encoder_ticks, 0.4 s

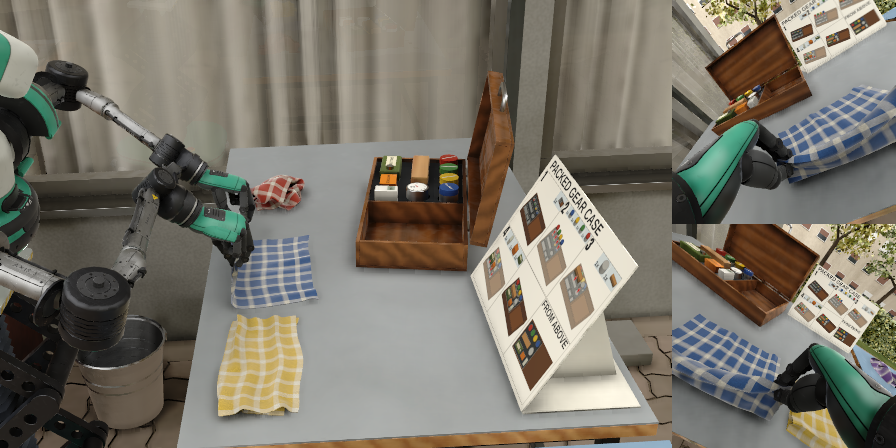R joints 76 25 -80 115 27 -87 87, 486 48 920, 15 14 -98, 99 0 15, 0, tips 14 37 126, 23 48 125, 7 48 126, -10 43 56, -22 42 51. L joints 56 88 -70 130 27 -40 76, 480 279 877, 24 -14 -96, -97 -4 -24, 0, tips 14 -39 125, 25 -48 125, 6 -49 125, -10 -43 56, -22 -42 51. Torso joints 235. Base. Camera 621 -1340 1702, 4 89 -46, 100 -6 -3
2916,2332,1133,3356,2357,1055,3040,0,14,37,126,23,48,125,7,48,126,-10,43,56,-22,42,51,2681,3047,1254,3523,2353,1591,2915,0,14,-39,125,25,-48,125,6,-49,125,-10,-43,56,-22,-42,51,235,0,0,2048

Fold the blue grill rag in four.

2924,2329,1122,3325,2351,1081,3034,0,17,57,119,21,40,122,6,40,122,-10,43,56,-21,42,51,2666,3038,1248,3517,2256,1602,2984,1,17,-56,119,22,-40,122,5,-42,122,-10,-44,56,-21,-42,51,235,0,0,2048
